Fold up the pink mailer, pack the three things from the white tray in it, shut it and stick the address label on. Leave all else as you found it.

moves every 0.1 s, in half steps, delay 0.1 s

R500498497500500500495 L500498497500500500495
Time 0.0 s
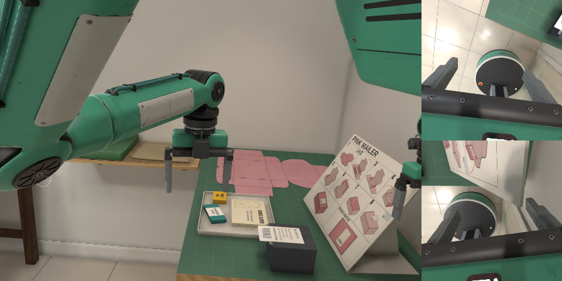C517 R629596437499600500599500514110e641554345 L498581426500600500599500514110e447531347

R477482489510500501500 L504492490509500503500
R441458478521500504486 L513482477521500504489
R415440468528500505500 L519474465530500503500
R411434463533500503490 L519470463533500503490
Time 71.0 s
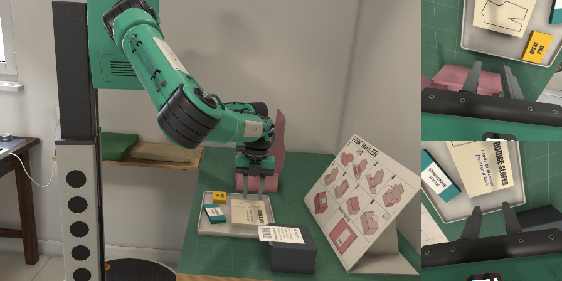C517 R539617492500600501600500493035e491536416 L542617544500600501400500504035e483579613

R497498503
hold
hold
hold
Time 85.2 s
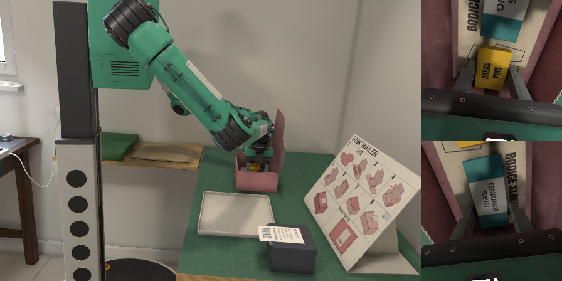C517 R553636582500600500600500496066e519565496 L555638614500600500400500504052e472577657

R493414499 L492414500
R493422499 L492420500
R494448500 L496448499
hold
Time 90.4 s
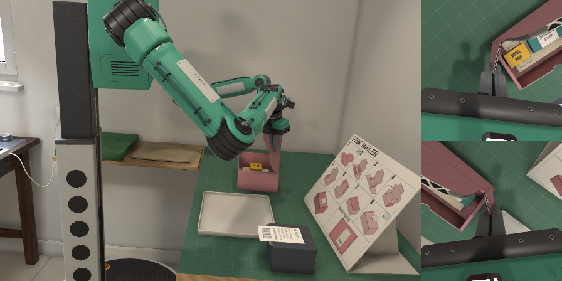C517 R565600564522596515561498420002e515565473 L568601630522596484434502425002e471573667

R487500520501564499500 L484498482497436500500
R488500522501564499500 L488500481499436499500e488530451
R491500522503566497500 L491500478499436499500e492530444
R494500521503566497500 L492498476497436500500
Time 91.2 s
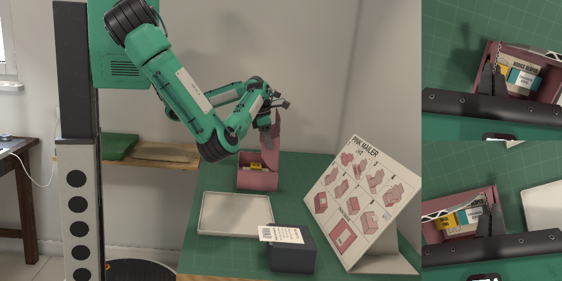C517 R562600572530595496483501402002e509574493 L565602623531595502510499400002e465584649

R467520500499500458500e473518467 L466520501499500458500
R455532499497500442500e462524462 L455530502498500443500
R453538500499500439500e458526466 L453536500499500439500
R459544500498500438500e457526473 L460540501499500439500
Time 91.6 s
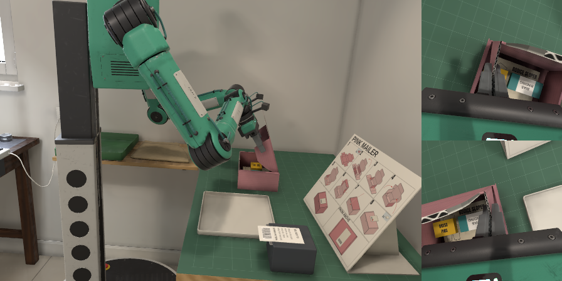C517 R554606572563577494484506401002e502579486 L557607623564577501509494401002e437589653

R467548500498500438500e458522483 L467546500498500438500
R476540499500498453500e469516493 L476536499500500453500
R484520499501498476500 L486518498501500479500
hold
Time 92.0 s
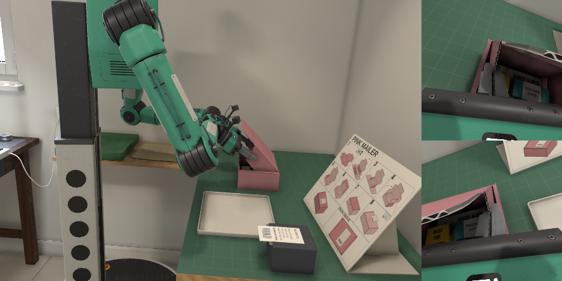C517 R549613572585551493487509401002e495582483 L552614623586551500506490401002e415591649

hold
L499500499
R499502499500498500511
R498502496496494502500
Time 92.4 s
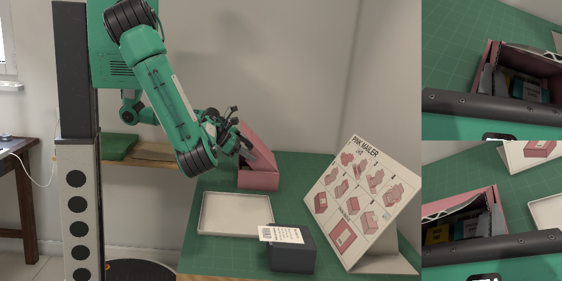C517 R549613572585552493487509401013e495582484 L552615624586552500506490401002e415590649

R494500495490488502513
R487494491484482499500
R464480488483482501500
R432462488486488503500e498498482
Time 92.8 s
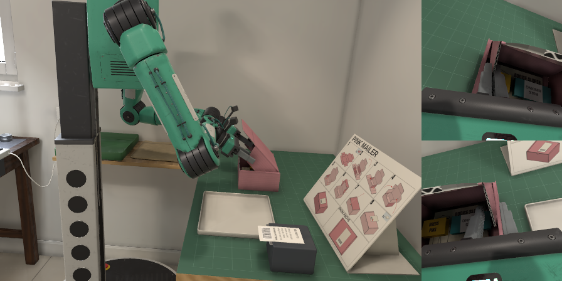C517 R546612571586552497498499400026e496581479 L552615623585553499505490401002e416590650

R432468464488488516493e499492460
R466496419480484536500e507474419
R506516399475480550487e522454403
R537514417475474553500e540442419
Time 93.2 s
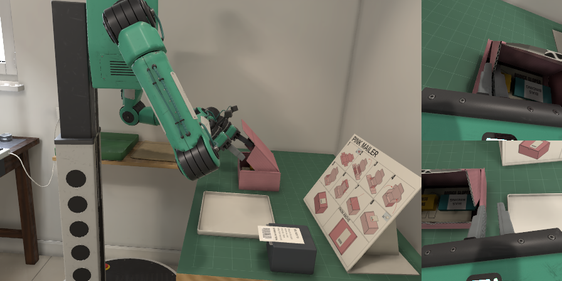C517 R538610558572569499512486402009e498576465 L552615623585552500506490401002e416591649

R559506446478468553497e555436447
R573498472479464552500e567436475
R580492485479464552495
R582490489481462553500
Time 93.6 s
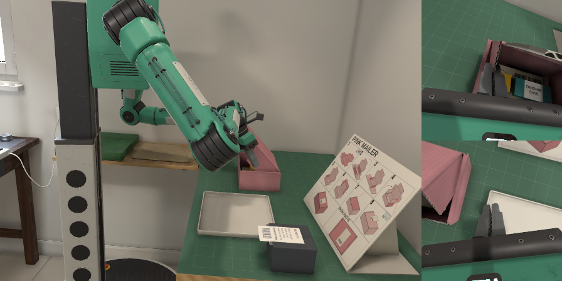C517 R552610550541591500543481412000e511563459 L552615623585553500506491401002e416591650

R585496506485460549500
R588510535492458541500
R585522558496458537500
R590524565497456535500
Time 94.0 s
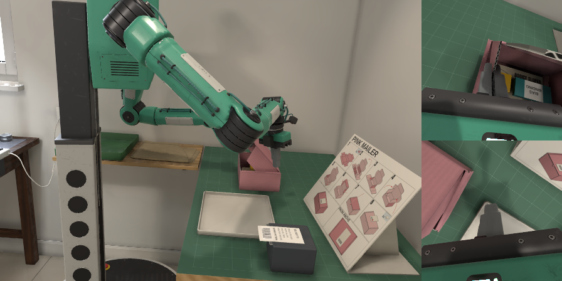C517 R571613556510600500572493431000e524554472 L552615623585553500506491401002e416591649

R570524574500462527500
R534528592499472513500
R505532609499478501500
R494534615500482497500
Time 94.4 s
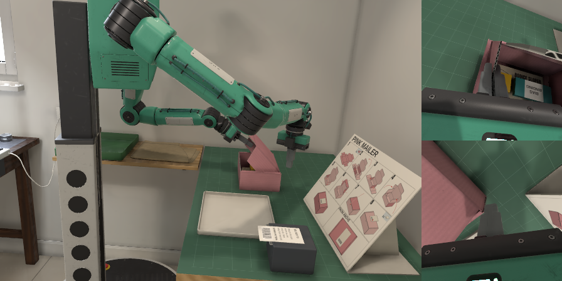C517 R581619575496600500586503449000e530551499 L552615623585553500506491401002e416591649

R491534612500482494500 L497496500501502499511
R489536605500484492500 L499498501504506498500
R483532577500488489500e482494581 L495496506510510498522
R477524536501494487500 L486494506515516498500
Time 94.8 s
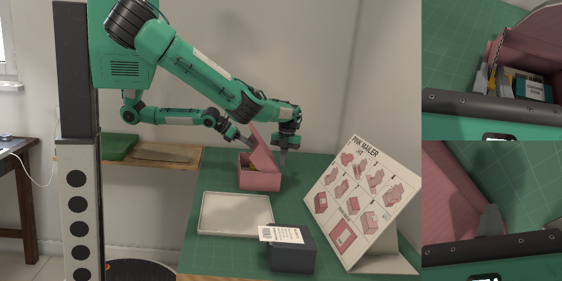C517 R579627598501600499591499459000e527550522 L552614625586552498500496400025e416589652

R479514505500498489500 L463480507515516498500
L429462505511512500500
L401456501497500506496
L387470493478484518500
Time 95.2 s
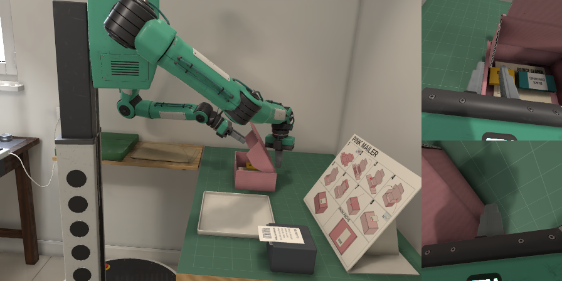C517 R577628597504600499591496460000e527551521 L539608626585553496494501400021e405584662

R497500500501500499500 L404468479468472525496
L444444467467470527500e491520448
L480420457467470527497e544540435
R500500497 L501406452468470525500e585550421
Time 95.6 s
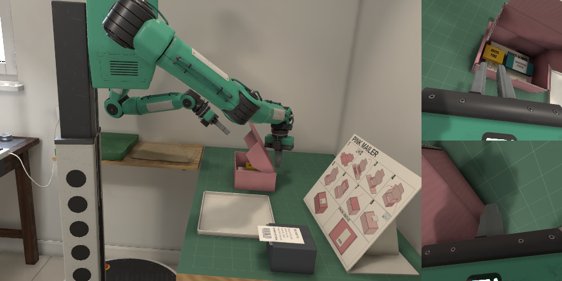C517 R577628598505600500591496460000e527552521 L525597620574567498516478404014e400586652

L518410446471470525500
L537422434475472523500
L551436422478474521500
L558444417481474520500
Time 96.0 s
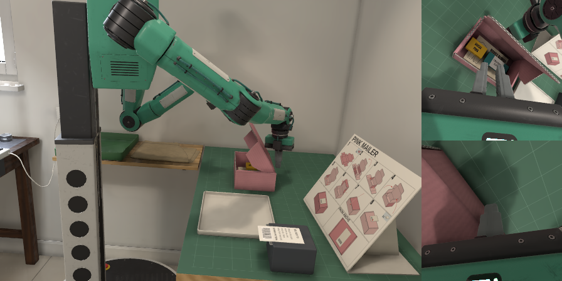C517 R577629598505600500591496460000e527552521 L532581607563578498540466415014e427595629

L546456436485480516500
L523476467
L501494493
hold
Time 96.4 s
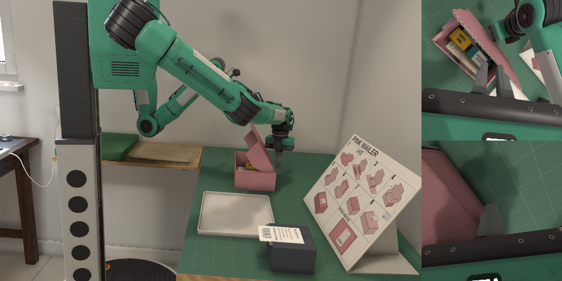C517 R577629597505600500591496460000e527552520 L538576598557582498550464421014e441595617

hold
R499498499
L500498497
R497496497 L499496499
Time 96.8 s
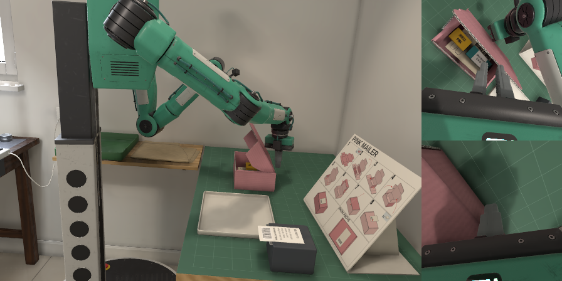C517 R577628597505600500591496460000e527552520 L538576599557582498550463421014e441595617

hold
hold
hold
R493498502 L508500500502500507500
R486498503 L519502504500500514500
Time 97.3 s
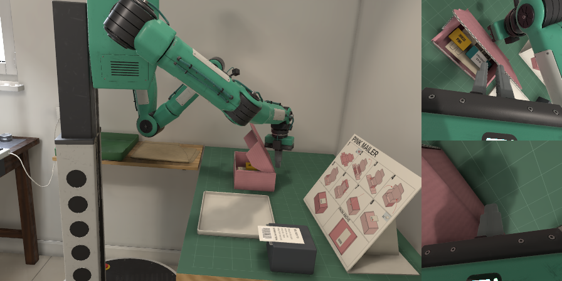C517 R577628597505600500591495460000e527552520 L538576599557582498550464421014e443594617

R485498505 L524502503499500518500
R486500503 L519502504501500517500
L507506501
L494512500
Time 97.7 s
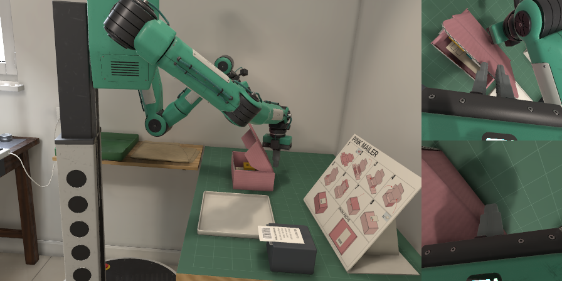C517 R574628599505600500591496460000e526553520 L543577600546589498554470421014e452593615

L490516499
L489522500500500497500
L472542501500500492500
L455560502500500486500
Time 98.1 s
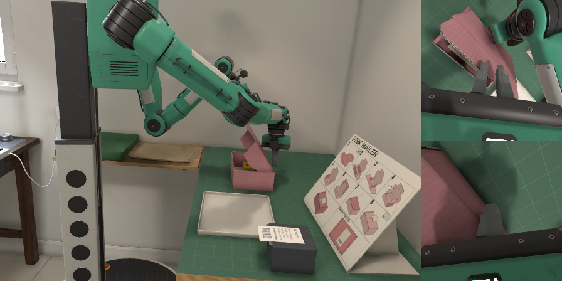C517 R574628598505600500591495460000e526553520 L540580600548588498553469421014e444594616

L455570502499500475500e361510537
L469576501499500466500
R493498502500502500500 L484584499499500463500
L494586497497500465500
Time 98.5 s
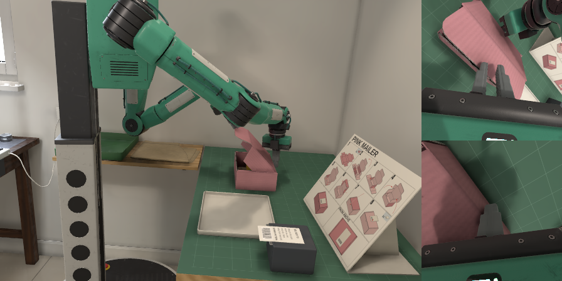C517 R575628598506600500591495459000e526553520 L532594600563578498547460421015e415595624

L503562497498500470500
L510538498499502475500
L515528498499502477500
L517526497498500479500
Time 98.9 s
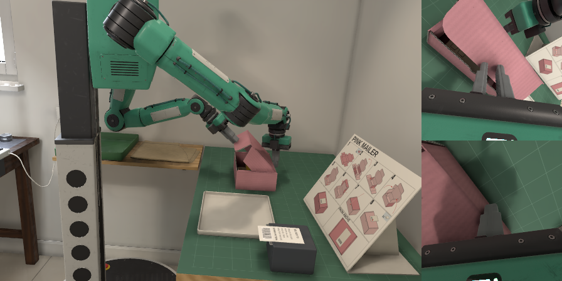C517 R574628598506600500591495459000e526553520 L534606600577564497537451421014e403592627

L523524496498500482500
L527520498501500484500
L520510499501500490500
L507504498
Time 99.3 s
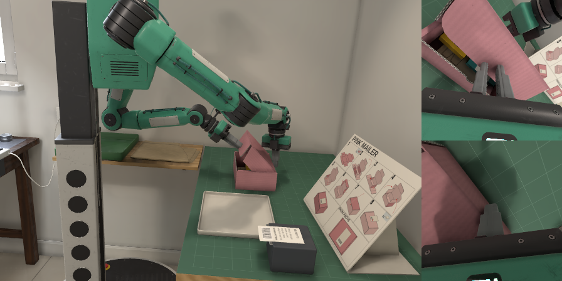C517 R574628598505600500591495459000e526553520 L539610600584553497531446422014e402592625

hold
hold
R497496503500498489500 L500508497499498499496
R500494503499496477500 L499516499498498496494
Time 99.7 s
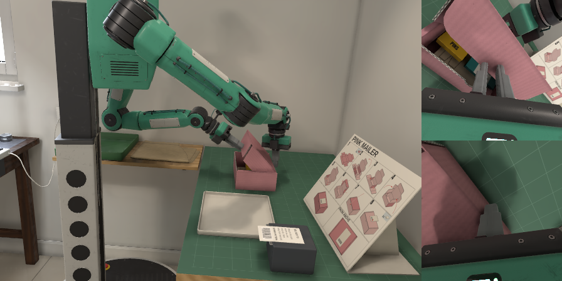C517 R574628598506600499591494459000e526553519 L539611600585553496530445422014e402592625

R500494503500496473500 L499520499500498494500e494498495
R501494501499498472500 L499520499501498493500e494498492
R501496501500498470500 L499520499500496494500
R501496501500498470500 L499520499500496494500
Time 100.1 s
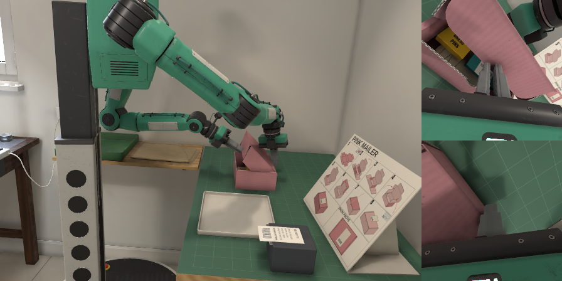C517 R575627599526597499589476461000e526554515 L539615600587549498529444423007e400592622

R503496500499498469500 L497520500
R501496499500498465500 L497524500501500499503
R500496500499498463500 L497524500500500500503
R499498499499500463500e497506494 L496522499
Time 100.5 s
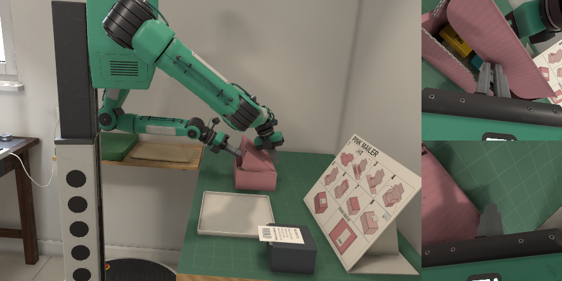C517 R576625599546589499582457461000e526556513 L538620600588547499529444423009e398591620

R499498499500500462500 L496510499
R499498499500500459500 L496496502
R499498499499498458500 L472478515501502499500
R499500499500498459500 L446462534504502501491
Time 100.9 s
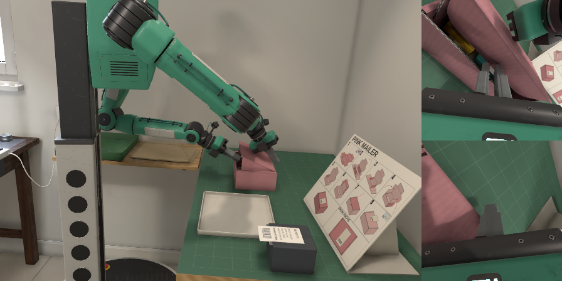C517 R577624600566575499569439461000e525557512 L536623600588548499530444423009e395590621

R498502496500500459500 L443462561512506505500
R499494499499500460500 L453476577519512509500e477476618
R499498499499500466500 L462482585523514511500e489470632
R499504499500498473500 L466484580522512512500e493464622
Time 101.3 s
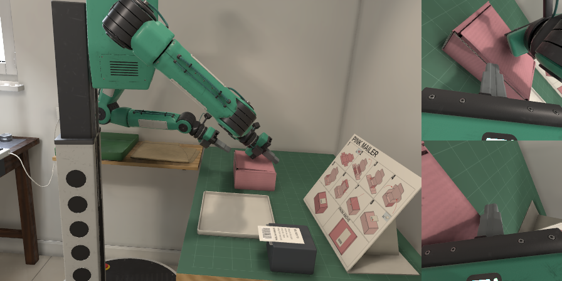C517 R577623599583556498551423462000e522560514 L525617613585552498527453416000e389585643

R499506499501498482500 L478490550513508507500e497476574
Le499492524
hold
R498510496 L501498499
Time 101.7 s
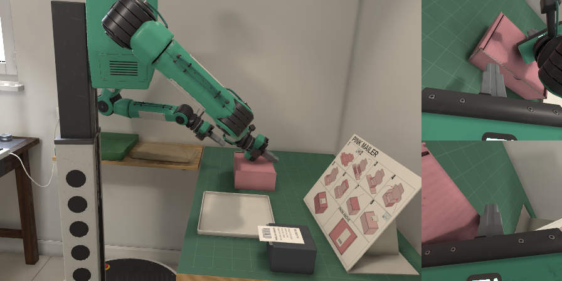C517 R577623600587549500546420462000e522560514 L522615622583556498524461411000e388581653

R498502496
R501470496500502494500
R500438489498502496510e523478481
R480440454498500496507e526478445
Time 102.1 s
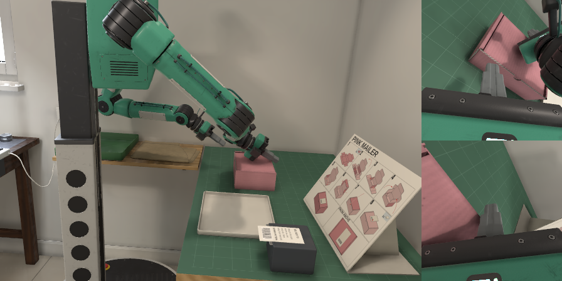C517 R577619599587550499546420462000e524558512 L522615623583556498524461411000e388582653

R454468411494498497507e517492412
R440486389493498499500e508498395
R440490389493498499503e502496398
R440490389493498499500e496494398
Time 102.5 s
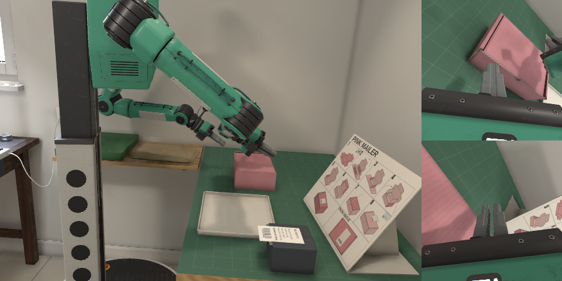C517 R567612582587549499546418466009e526557492 L522615622583556498524461411000e388581653

R440490389493498499504e492492400
R440490389492498500500e490488403
R441490387492498500503e485486404
R441488387493498502500e480482404
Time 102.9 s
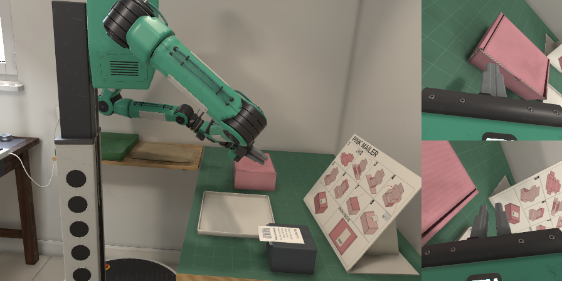C517 R553610556587549498547416472016e524554471 L522615623583556498524461411000e388581653

R438490388493498502503e477478405
R440488389493498499500e471476408
R441490390493498499503e467474409
R440490392492498500500e464470409
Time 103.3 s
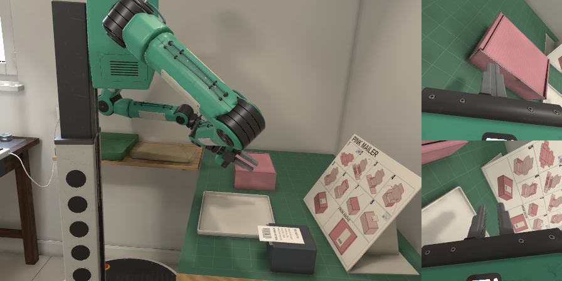C517 R541608532587550497548415477022e518549451 L522615622583556498524461411000e388581653

R440488392492498500503e460466411
R438488390493498502500
R440490392494498500503e427466399
R438490390493498499500e419460400
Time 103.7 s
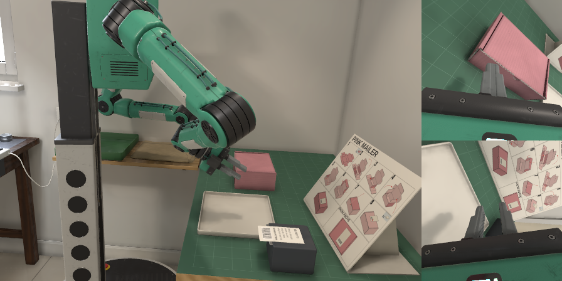C517 R530606512586550497549415481028e507541430 L522615622583556498524461411000e388582653

R442490392493498499500e416450408
R460500394491496497500
R484512394491496495500
R511526395490496490500e437450447
